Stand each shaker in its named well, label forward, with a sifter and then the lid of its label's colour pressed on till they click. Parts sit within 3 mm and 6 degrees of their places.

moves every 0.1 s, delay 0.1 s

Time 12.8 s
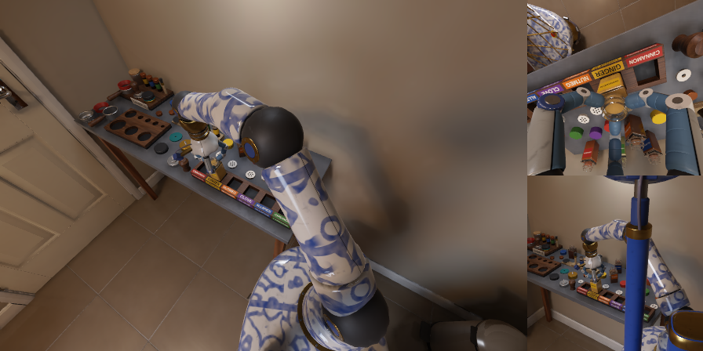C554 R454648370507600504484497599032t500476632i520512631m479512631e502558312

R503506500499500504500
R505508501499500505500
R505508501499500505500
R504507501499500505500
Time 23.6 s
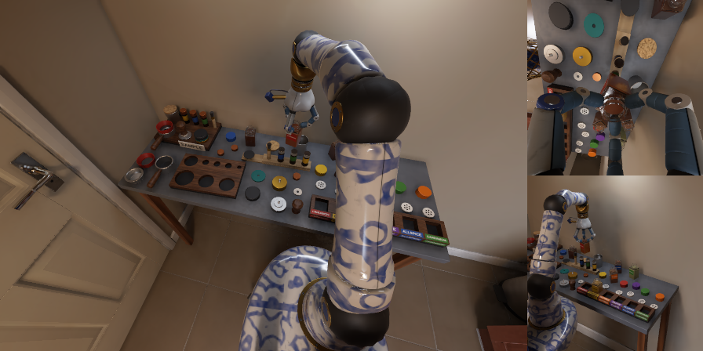C554 R525623391500600500551500586032t500475632i519512631m479512631e536546310

B505549486
B504546487
B504544487
B504542488
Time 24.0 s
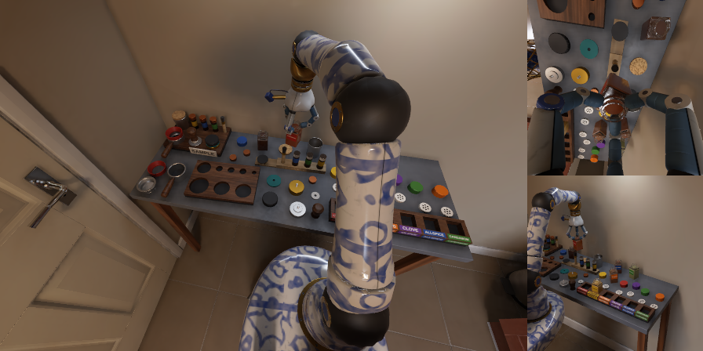C554 R525623391500600500551500586032t500475632i519512631m479512631e534545311

B503538489
B503535490
B503531491
B503528492
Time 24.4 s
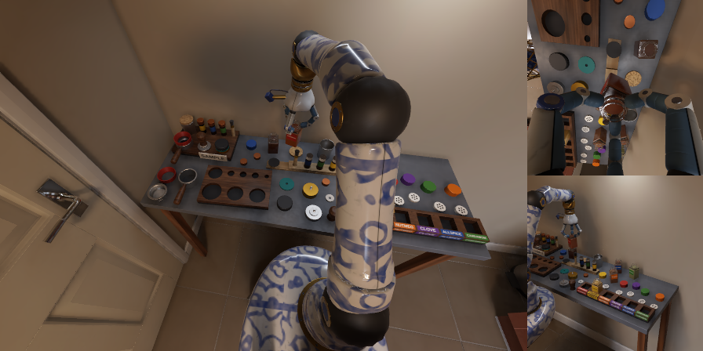C554 R525623391500600500551500586032t500475632i519512631m479512631e534545311

B502525493
B501522494
B501517495
B501513496
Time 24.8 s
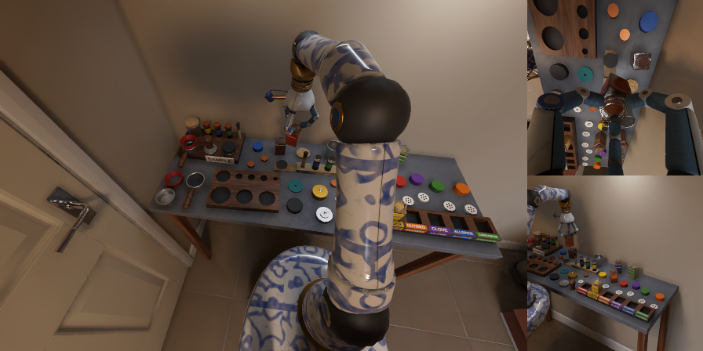C554 R525623391500600500551500586032t500475632i519512631m479512631e534545311

B501509497
Rt500514491i485489490m516488490 B501505498
hold
hold
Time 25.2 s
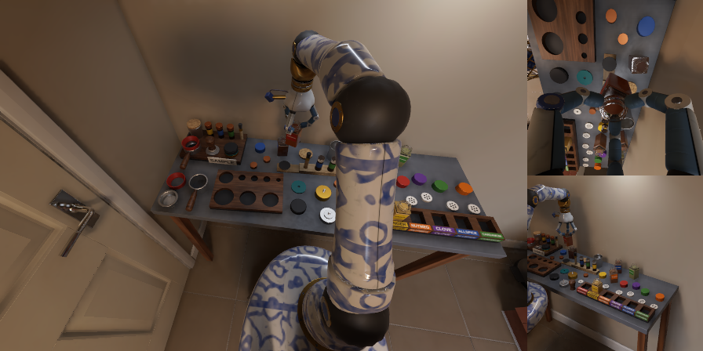C554 R525623391500600500551500586032t500475632i520511631m479512632e534545311

hold
hold
R505499496500499500500
R511499490500498500500
R521499481501496499500
